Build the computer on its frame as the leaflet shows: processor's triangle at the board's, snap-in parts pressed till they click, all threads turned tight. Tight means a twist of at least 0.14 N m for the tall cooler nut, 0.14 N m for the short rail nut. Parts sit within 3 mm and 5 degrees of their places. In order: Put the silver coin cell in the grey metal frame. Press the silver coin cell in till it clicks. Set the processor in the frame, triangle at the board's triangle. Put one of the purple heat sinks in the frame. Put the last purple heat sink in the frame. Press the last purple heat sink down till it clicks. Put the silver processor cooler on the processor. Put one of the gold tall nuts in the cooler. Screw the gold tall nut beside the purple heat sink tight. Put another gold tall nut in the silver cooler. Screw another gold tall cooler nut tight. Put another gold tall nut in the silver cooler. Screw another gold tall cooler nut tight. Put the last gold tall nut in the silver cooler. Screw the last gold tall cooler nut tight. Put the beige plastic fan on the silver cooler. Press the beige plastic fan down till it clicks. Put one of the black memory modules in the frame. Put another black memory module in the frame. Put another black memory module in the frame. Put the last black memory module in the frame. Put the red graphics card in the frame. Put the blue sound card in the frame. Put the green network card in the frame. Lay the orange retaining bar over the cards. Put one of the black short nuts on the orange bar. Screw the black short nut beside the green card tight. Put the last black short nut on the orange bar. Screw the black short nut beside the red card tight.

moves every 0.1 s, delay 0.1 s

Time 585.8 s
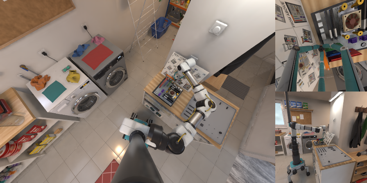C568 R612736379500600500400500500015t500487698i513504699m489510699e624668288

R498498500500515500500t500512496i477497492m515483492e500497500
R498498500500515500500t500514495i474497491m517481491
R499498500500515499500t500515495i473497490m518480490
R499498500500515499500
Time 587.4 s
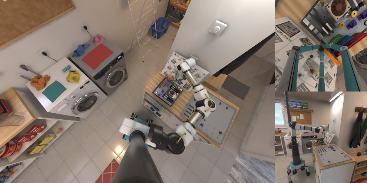C568 R612736380500600500410500544015t500487698i513504699m489510699e624668289

R499498501500509500500t501514495m515475490
R499499500500499500500
hold
hold
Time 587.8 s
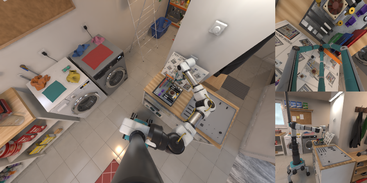C568 R612736380500600500413500550015t500487698i513504699m489509699e624668289

hold
Rt501514495m515475489
Rt501509497i485497495m511488495
R499498500t500502499i497500499m502498499
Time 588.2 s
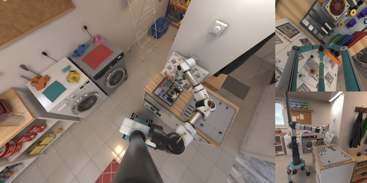C568 R612736380500600500411500546015t500487698i512505699m488508699e624668289

Rt500499500i501501500m500501500
Rt500499500m498500500
Rt500498500i500502500m498500500
Rt500498500i501502500m498500500
Rt500494500i505505500m495502500
Rt500494501i506506500m495502500
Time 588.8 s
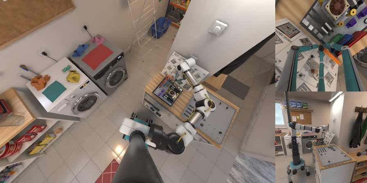C568 R612736380500600500412500547022t500483698i516507699m485510699e624668288

Ri504504500m496501500
Rt500498501
Rm499500500
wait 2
R499486499
R501474496i499500500
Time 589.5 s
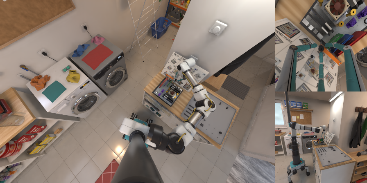C568 R612736380500600500412500547034t500477700i521511699m480512699e624668288

R511469483500503500500
R522476466500507500500
R534489450500511500500
R541499443500514500500e533498442
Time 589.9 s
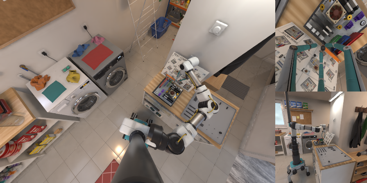C568 R616728374500600500413500549033t500477700i520511699m480512699e628665283

R543506439500515500500
R543507439500515501500
R542508439499514501500
R543508439499514500500
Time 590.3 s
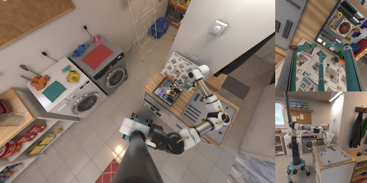C568 R630729355500600501423500564033t500477700i520511699m480512699e639665262

R543508439499514500500
R542509439500514500500
R542508438500515500500
R543508439500515500500
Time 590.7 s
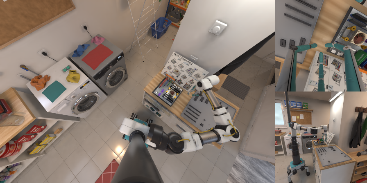C568 R645732333500600500435500576033t500477700i520511699m480512699e643664241

R543508439499515500500
R543508439499514500500
R543508439500514500500
R543508439500514500500
